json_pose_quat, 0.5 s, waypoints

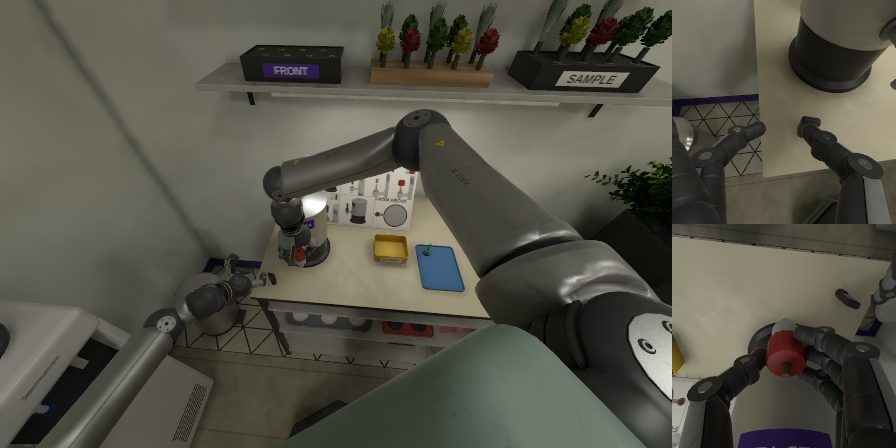R 585 -115 169, 16 -7 -99, 34 94 -1, 33, tips 0 -24 145, 23 19 145, 0 27 146, -23 19 145. L 619 39 94, 58 -49 -65, -64 -77 1, 36, tips 0 27 145, 23 -102 129, 0 -26 146, -23 -102 129. Base. Head -25 47. Camera 128 -33 786, 62 -28 -73, -42 -91 0
{"right": {"position": [0.585, -0.115, 0.169], "rotation": [0.083, 0.170, 0.982, -0.021], "gripper": 0.033, "thumb": [0.000, -0.024, 0.145], "index": [0.023, 0.019, 0.145], "middle": [0.000, 0.027, 0.146], "ring": [-0.023, 0.019, 0.145]}, "left": {"position": [0.619, 0.039, 0.094], "rotation": [0.148, 0.854, -0.305, 0.394], "gripper": 0.036, "thumb": [0.000, 0.027, 0.145], "index": [0.023, -0.102, 0.129], "middle": [0.000, -0.026, 0.146], "ring": [-0.023, -0.102, 0.129]}, "base": [0.000, 0.000, 0.000], "head": [-0.429, 0.817]}

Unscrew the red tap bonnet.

{"right": {"position": [0.588, -0.114, 0.171], "rotation": [0.056, -0.370, 0.925, -0.063], "gripper": 0.019, "thumb": [0.000, -0.011, 0.141], "index": [0.023, 0.015, 0.145], "middle": [0.000, 0.015, 0.144], "ring": [-0.023, 0.016, 0.145]}, "left": {"rotation": [0.148, 0.855, -0.305, 0.393], "index": [0.023, -0.103, 0.129], "ring": [-0.023, -0.103, 0.129]}}
